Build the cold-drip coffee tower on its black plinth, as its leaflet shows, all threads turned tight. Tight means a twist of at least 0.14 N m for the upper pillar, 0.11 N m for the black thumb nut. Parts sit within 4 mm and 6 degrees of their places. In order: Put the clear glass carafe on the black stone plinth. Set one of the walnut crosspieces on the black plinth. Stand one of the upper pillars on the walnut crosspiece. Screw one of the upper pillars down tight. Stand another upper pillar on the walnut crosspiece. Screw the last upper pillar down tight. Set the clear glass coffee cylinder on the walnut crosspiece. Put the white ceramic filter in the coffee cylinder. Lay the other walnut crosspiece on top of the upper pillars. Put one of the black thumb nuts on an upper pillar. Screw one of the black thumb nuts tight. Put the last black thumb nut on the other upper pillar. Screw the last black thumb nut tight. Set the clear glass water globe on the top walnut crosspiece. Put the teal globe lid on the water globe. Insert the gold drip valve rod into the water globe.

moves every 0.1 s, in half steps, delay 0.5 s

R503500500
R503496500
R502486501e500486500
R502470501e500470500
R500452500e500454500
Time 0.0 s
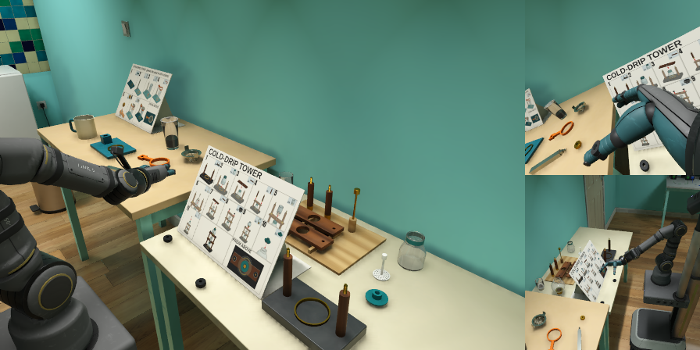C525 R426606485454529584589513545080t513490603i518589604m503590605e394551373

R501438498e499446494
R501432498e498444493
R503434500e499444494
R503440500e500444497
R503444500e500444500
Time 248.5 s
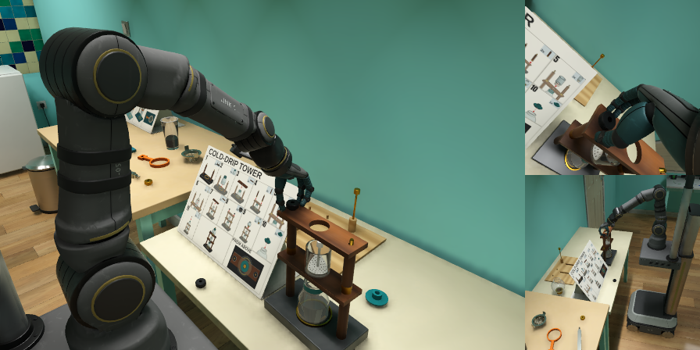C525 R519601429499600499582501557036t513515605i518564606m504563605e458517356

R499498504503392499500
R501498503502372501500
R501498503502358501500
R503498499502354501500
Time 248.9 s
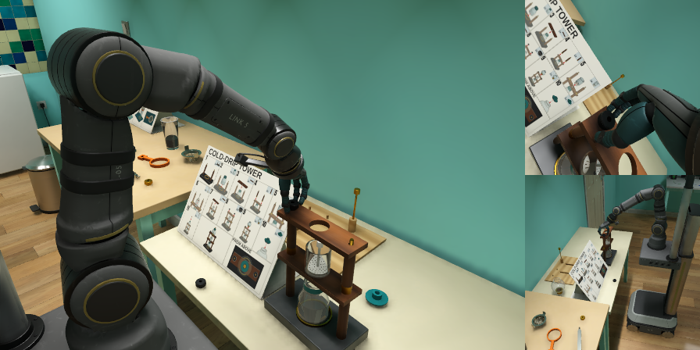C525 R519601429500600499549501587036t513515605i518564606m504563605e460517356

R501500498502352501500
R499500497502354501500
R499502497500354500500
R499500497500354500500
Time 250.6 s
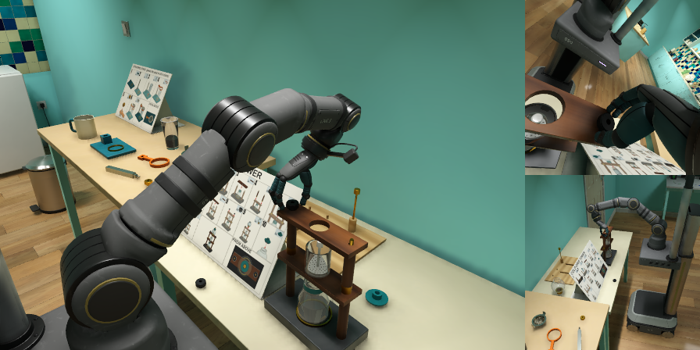C525 R519601429500600501403500474036t513515605i518564606m504563605e496543378

Rt501512496i499491497
R498498499500512500500t501512497i499491498m500497499
R498498499500550500500
R500498500501594498500t501513497i500490498
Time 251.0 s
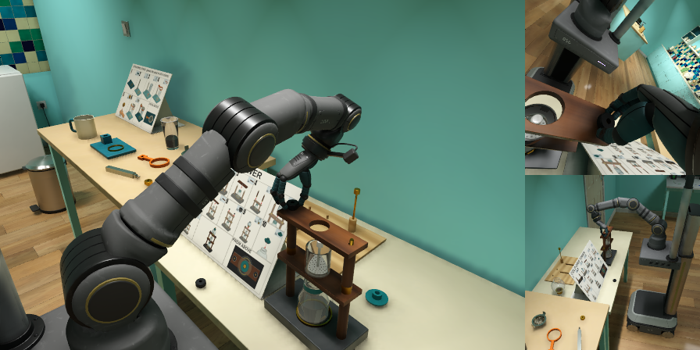C525 R519601429500600499403500476024t513521605i518558606m504558605e496543379

R500498500501628498500t501512497i500491497m500499500
R500498500500644500500t501510498i500493498
R500498500500648500500t501508498i499495498m500501500
R500498500500650500500t501506499i499496499m500502501
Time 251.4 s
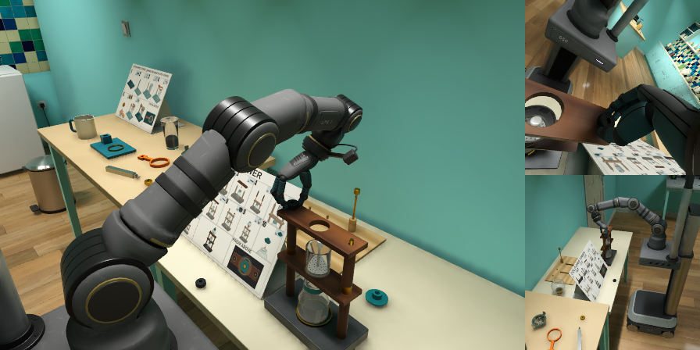C525 R519601429500600499402500481020t513522604i518556605m504555604e496543378

R501500498500650500500t502505499i499498499
R501500498501648498500
R501500498501648498500
R501500498501644498500t502507499i500496500m500499500
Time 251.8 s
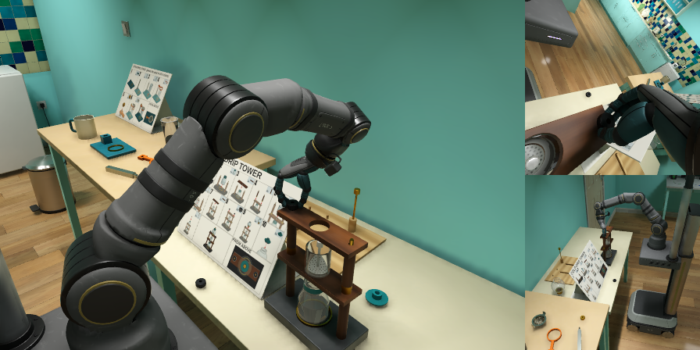C525 R519601429500600499412501547020t512522604i518555605m504555604e492534369

R501500498501624498500t502509498i500494499m500498499
R501500498501600498500t502509498
R502500501501580498500t502507498
R502500501500572500500t502504499i499495499m500499500
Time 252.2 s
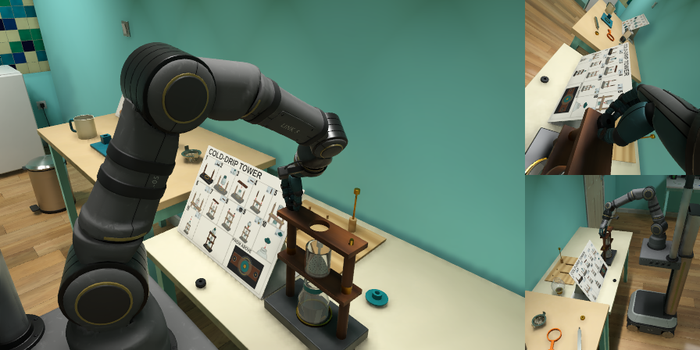C525 R519601430500600499467501594022t512521604i518556605m504557605e477522360

R501500503500570500500m500500501
R502500501500570500500
R502500501501572498500i500495499m500500499
R503500499501572498500t502503500
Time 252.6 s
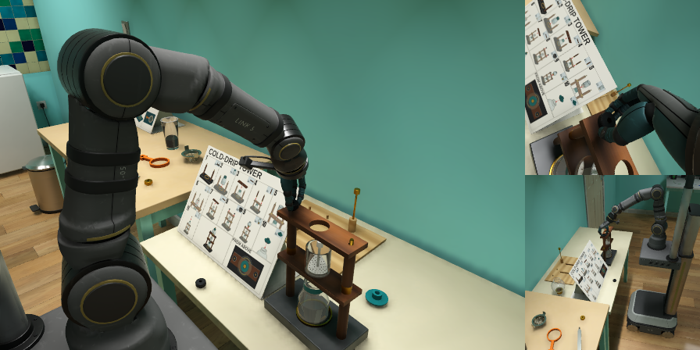C525 R519601429500600499544501590020t512523604i518557606m504556605e462517356

R503500499499588497500i500496499m500500499
R503500499499612497500t502504499i500494499m500499500
R503500499499634497500t502506499
R503500499499646497500
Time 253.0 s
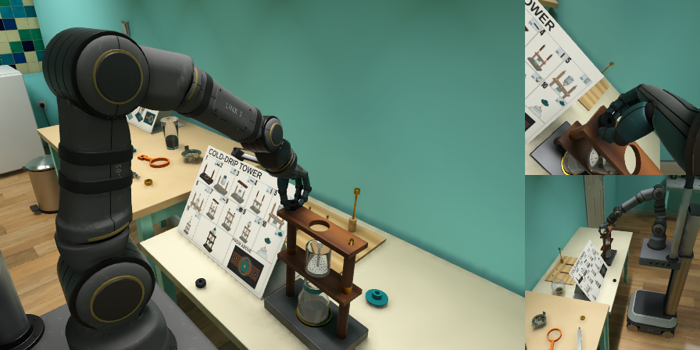C525 R519601429499600499575501566021t512523604i517557606m504557606e459517356

R503500499499650497500
R500500500498650499500t502505499i499496499
R500500500498650499500t502504499i499497499m500501500
R498502499497650501500t503503499i499498499
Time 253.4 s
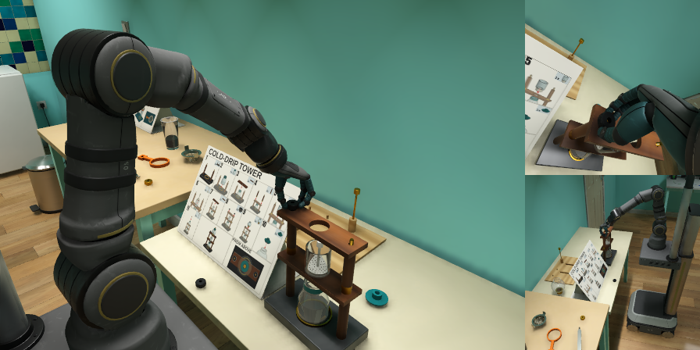C525 R519601429499600499598501520021t512523604i518557606m504556605e460517360

R498502499497650501500t502503499e561580578
R498502499499650502500
R498500499499620502500t502508499i500495499m500499500
R498500499499576502500t502512497i500492498m500498499
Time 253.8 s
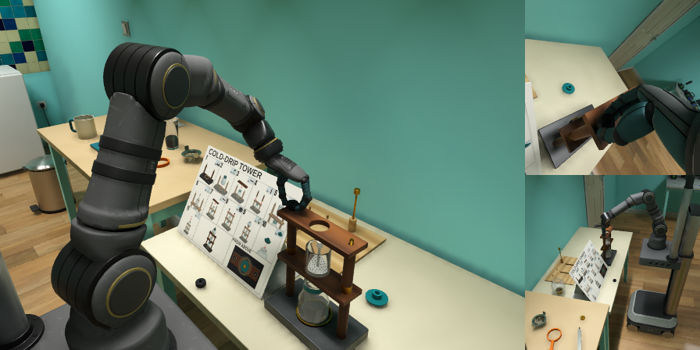C525 R520601429500600501581500442021t512521605i518556606m504556605e468523373

Rt503514496i500490497m500497499
Rt502513497i500491498
Rt502511498i499492498
Rt502510498m500499500
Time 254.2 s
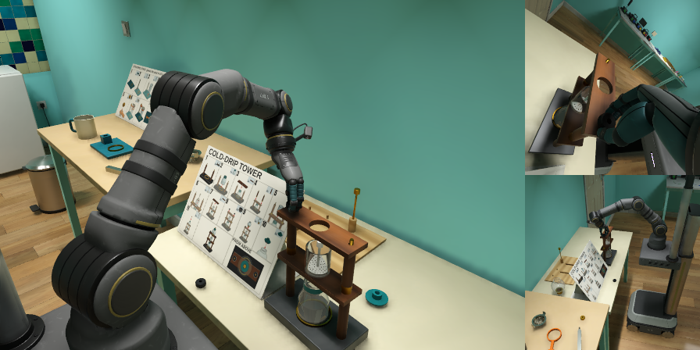C525 R519601429501600500511500401022t512521604i517556605m503557605e477534387

Rt501507499i499495499
Rt500502499i500499500m501500500
R501500498502486501500t500500499i501501500m500501500
R501500498502446501500t500499500i501501500m500502500
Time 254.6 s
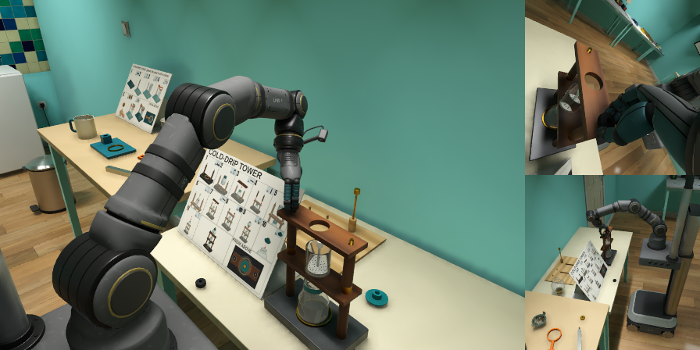C525 R519601429501600499488500401020t513523604i518556605m503555604e481540390

R501500498502400501500t500499500i500502500m500503500
R501498498502368501500t500498500i500502500m500503500
R501498498500354500500t500495500i500506500m500505500
R502496497500352500500t500494500
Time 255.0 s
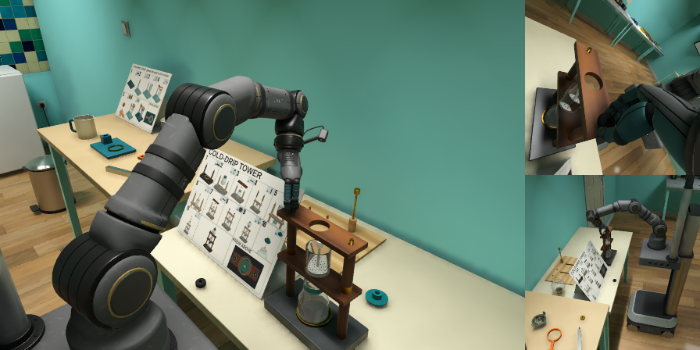C525 R519601429500600500488500401021t513522604i518556606m504555604e481540390

R501498498500350500500t500496500m500504501
R501498498500350500500i499501500
R500500500500350500500
R498500499500350500500
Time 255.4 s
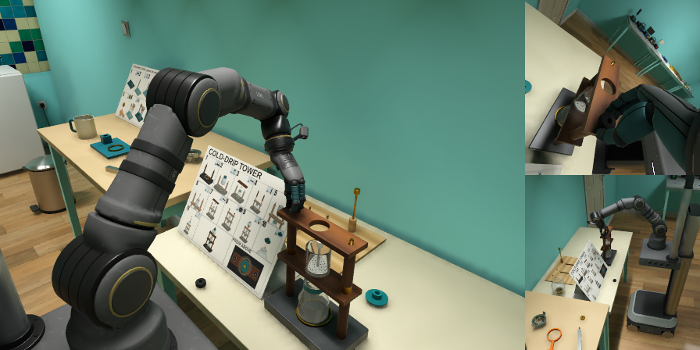C525 R519602429500600501540501408027t513519604i518559606m504558604e476533385

R498500499502356501500
R500498500503378499500
R502498501503402499500
R503498502503420499500
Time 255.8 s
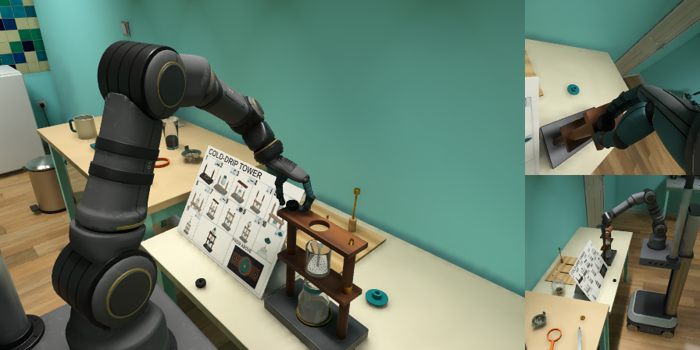C525 R520601429499600500595501469036t513515604i518564606m504563605e467522371

R504498501503428499500
R504498501501428498500
R504498501501428498500
R503498502501426498500
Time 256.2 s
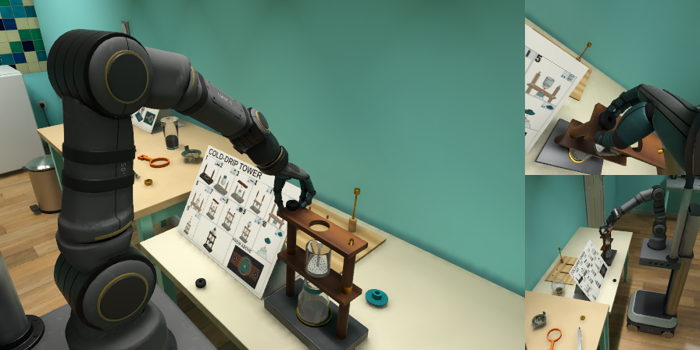C525 R519602429498600499590502544036t513515604i517564606m504563605e459517358

R503498502503424499500
R502498504503408499500
R501498503504384501500
R501498503503364502500e598530519
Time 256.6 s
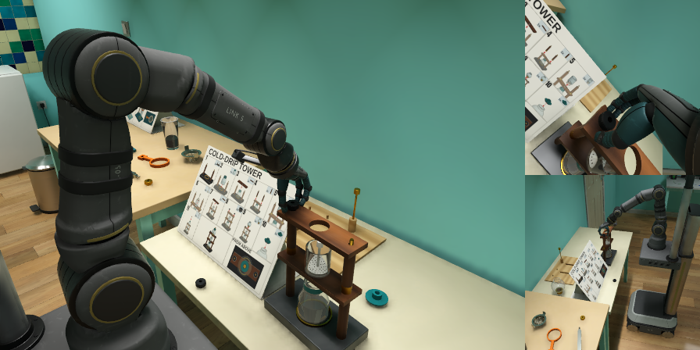C525 R519601429499600499564501577036t513515604i517564606m504563605e459517356

R502498501504354501500
R502498501503350499500
R501498498503350499500
R499500497502350501500
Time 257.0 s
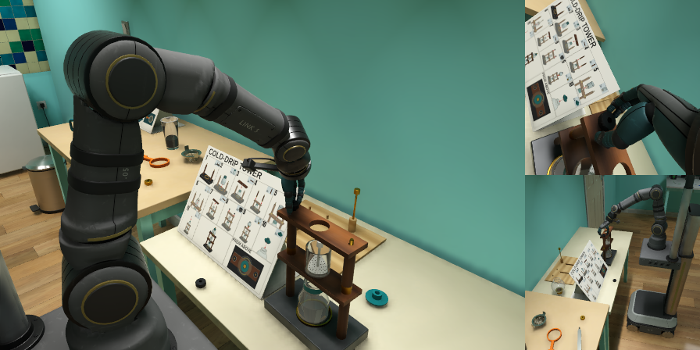C525 R519601429499600499524501597036t513515604i517564606m504563605e464518357

R499500497501350503500
R501500496500350500500
R501500498500352500500
R501498498500384500500
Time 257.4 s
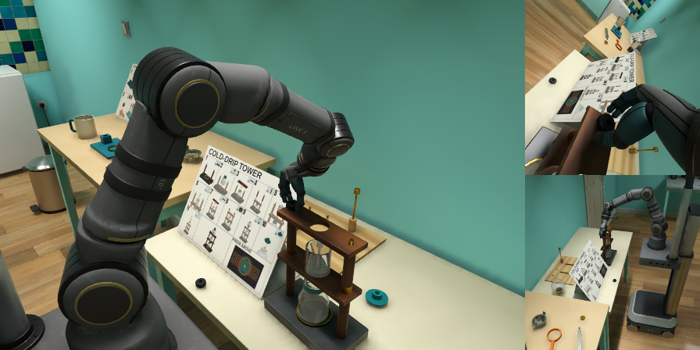C525 R519601430500600500446500584036t513515604i517564606m504563605e480523361

hold
hold
R499498497500492500500
hold
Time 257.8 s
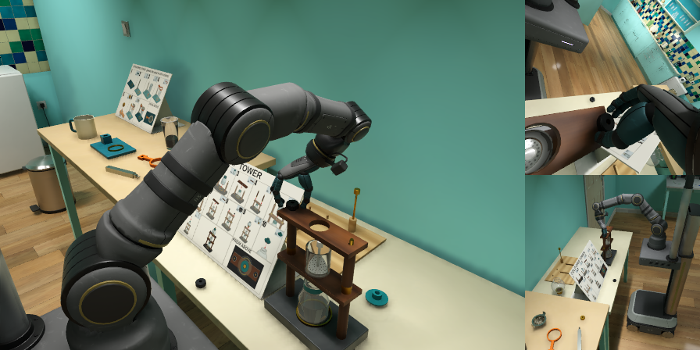C525 R519601429500600501401499514036t513515604i517564606m504563605e494536370

hold
hold
R500500500498502499500t500504500i500495500m500496500
R502500501498504499500t500505500i500494500m500495500
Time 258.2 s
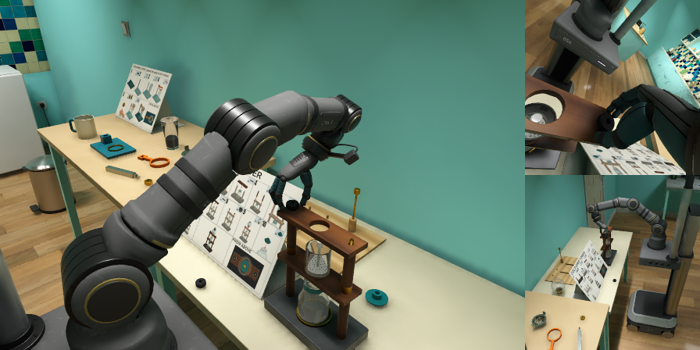C525 R519601429499600500403499474036t513515604i517564606m504563605e497544378

R502500501498504499500t500505500i500494500m500495500
R500500500498506499500t500504500m500496500
Rt500499500m500499500
R501498498501506498500t501510498i500491498m500497499
R501498498501506498500t501516496i500488496m500496498
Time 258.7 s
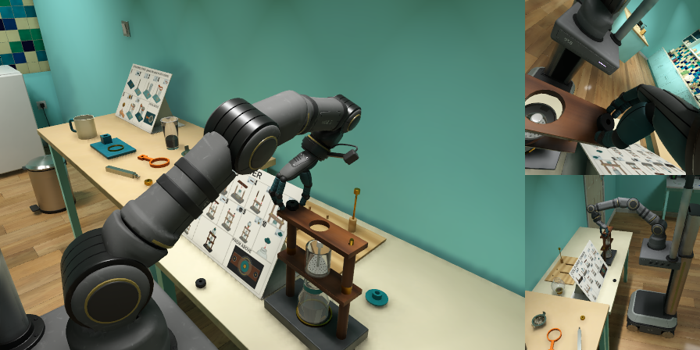C525 R519601429499600500403499474032t513516604i517561606m504561605e496544378

R501498498500512500500t501511498i500492498m500497499
R500498500500548500500t501511497i500491497m500497499
R500498500500592500500
R500498500501626498500t501512497i499490497
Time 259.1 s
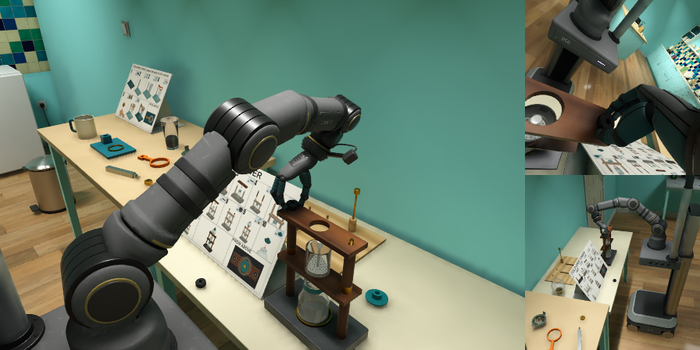C525 R519601429500600499403500476025t513519604i517557606m504557605e496544378

R500498500500642500500t501511498i499491498m500498500
R502498501502646501500t501510498i499492498
R503498499502646501500i499493498
R503500499501646498500t502509498i499494498m500499500
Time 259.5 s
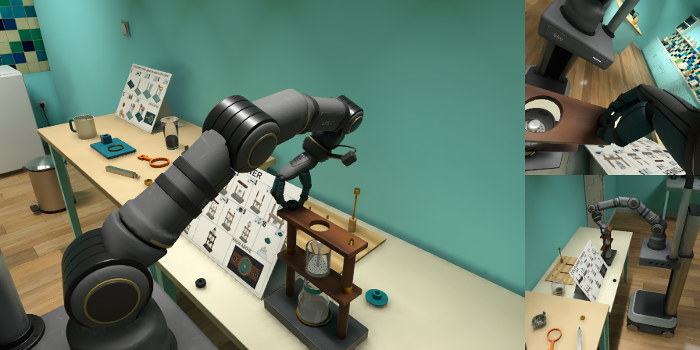C525 R519601429500600499400500491021t513521604i518555605m504555604e496542377

R503500499501646498500t502508499i499495499
R503500499501646498500t502506499i499496499m499500500
R502500497500642500500t501505499i500497499m500501500
R502500497500622500500t501504499
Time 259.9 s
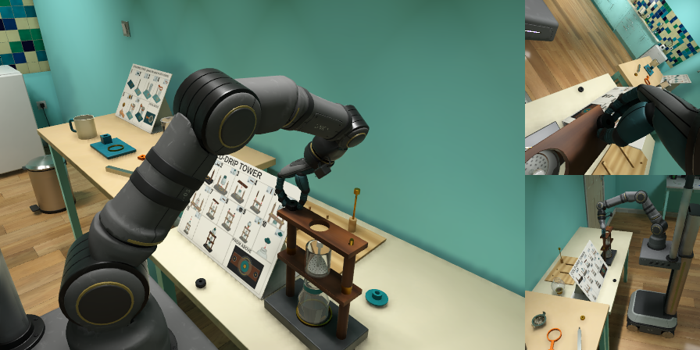C525 R519601430500600499423501564021t512520604i518554605m504554605e490531365

R502500497501600498500t501502499i500497499
R501500498501582498500t501502499i499496499m500499499
R501500498501574498500t501506499i499493498m500497499
R501500498500570500500t501510498i499490498m500496499
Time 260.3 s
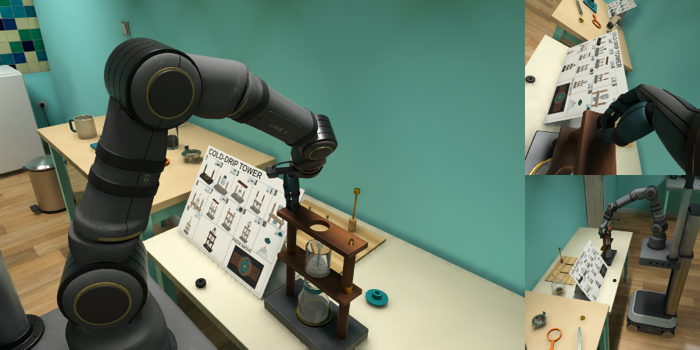C525 R519601430500600499494501600022t513520605i517555605m503555605e473520358

R501500498500570500500t501515496i499486496m500494498
R503500499498568499500
R503500499498570499500t501510498i500489497
R503500499497588498500t501508498i500490497m501495498
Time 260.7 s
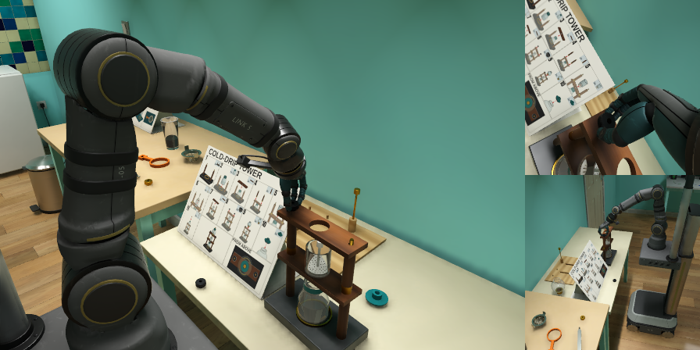C525 R519601429500600499546501589022t513521604i518557605m504556605e461517356

R504500498498612496500t500506499i500491498m501496499
R504498498498634496500t500505499i499492498m500497499
R504498498499644494500t500504499i499493498
R501500498498646496500t500503499
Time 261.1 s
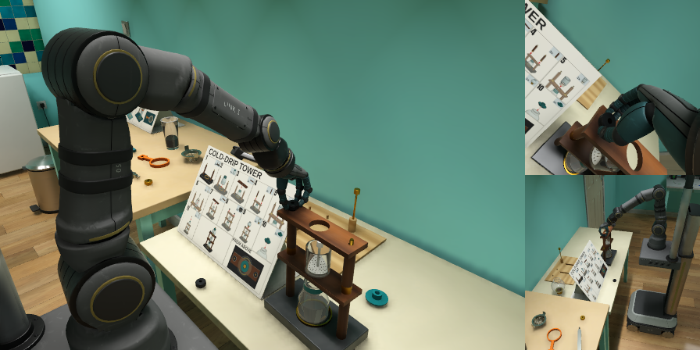C525 R519601429499600500580501561020t513524604i517556606m503556605e459517356

R501500498497646498500i500494499
R499500497497646498500
R498500499497646498500t500507499i499493499
R498500499498646499500i499493498
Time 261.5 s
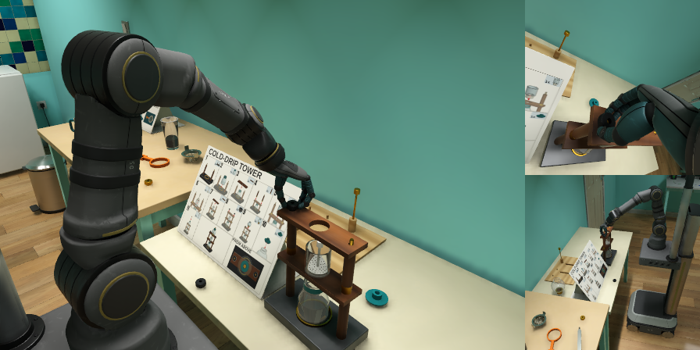C525 R519601429498600501600502503021t513523604i518556606m503556605e461518361

R498500499498642499500i499494498
R498500499497608501500t500505499i500495498m501499500
R498500499497562501500t500503499i500496499
Rt499502499
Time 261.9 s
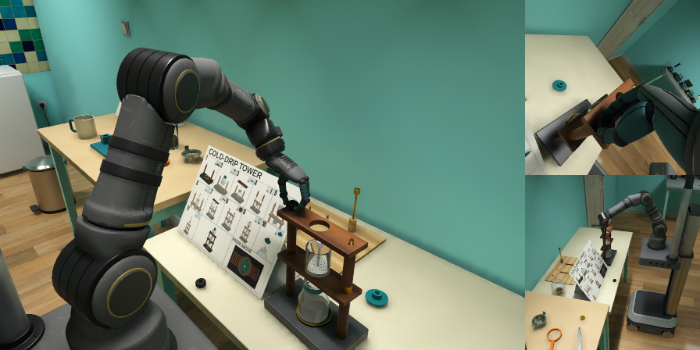C525 R520601429500600501577501436021t513521604i518555606m503555604e470525376

R498498499500506500500
Rt500505499i499494498
Rt500509498i499492498m500497499
Rt500506499i499495499m500498499
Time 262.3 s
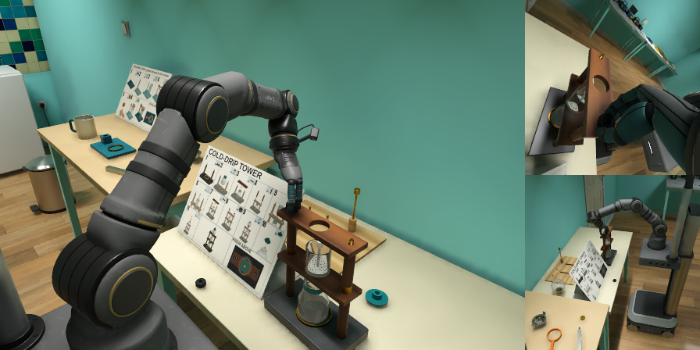C525 R519601429500600500504500400021t513521604i518556605m504556605e478536388

R500498500500496500500t500501500i500499500m500499500
R500498500500480500500t500498500i500501500m500501500
R500500500502444501500t500498500i500502500m500502500
R501500498503410499500t500497500i500502500m500503500
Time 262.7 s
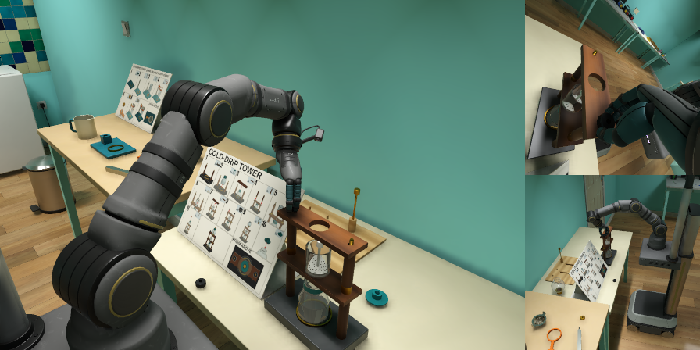C525 R519601429500600499497499400022t513521604i518555605m504555605e479538389

R501500498503386499500t500497500i500502500m500503500
R501498498500378500500t499496500i500506499m500506500
R501498498500374500500
R501498498500374500500i500504500
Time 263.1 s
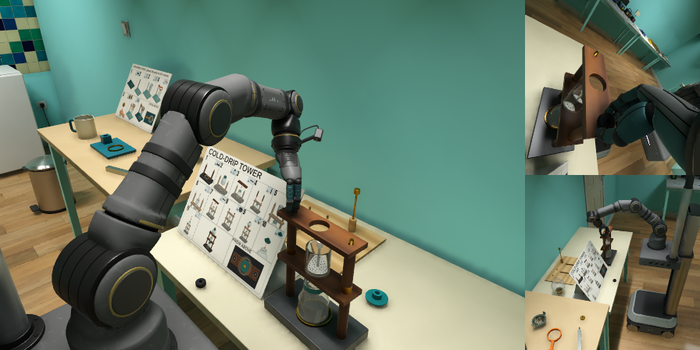C525 R519601429500600499502499400024t514520604i518557606m504556605e479538389

R501498498500374500500
R501498498500390500500
R498498499500426500500
hold
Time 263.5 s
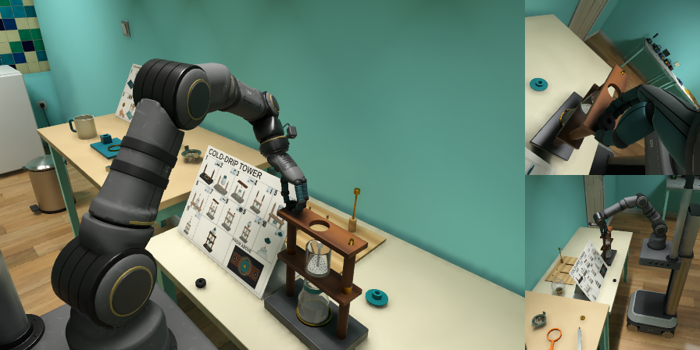C525 R519602429500600500559500420032t513516604i518561605m504561605e473529382

hold
hold
R503500499
Rt500501500i499497499m499499500
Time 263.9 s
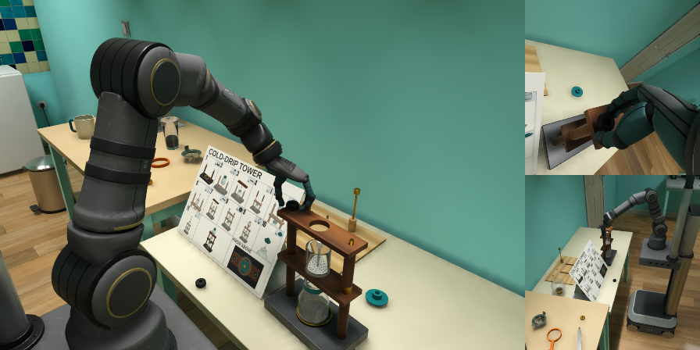C525 R519601429500600500597500474035t513515604i518564606m504563605e465521370

R504500501500502500500t500505500i499494499m499496500
R504500501500504500500i500495500
Ri500496500m500496500
R503500499500504500500t500503500i500496500m500496500
R503498499500506500500t500503500i500496500m500496500
Rt500503500i500496500m500496500
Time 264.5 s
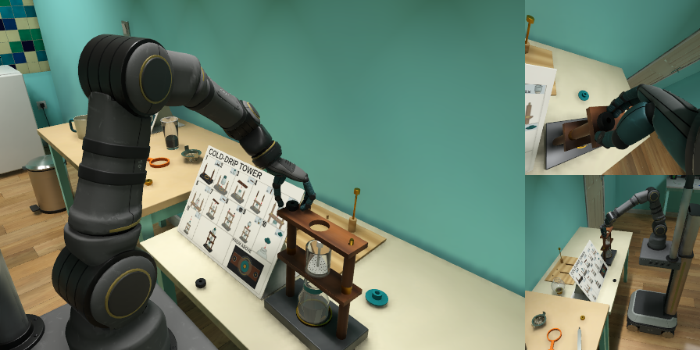C525 R519601429500600500599500484035t513515604i518563605m504563605e464520367

R503500499500506500500t500499500i500501500m500496500
R501500498500508500500m500496500
R501500498500538500500t500501500i500499500m501500500
R500500500500576500500t500507499i500495499m500499499e533526548
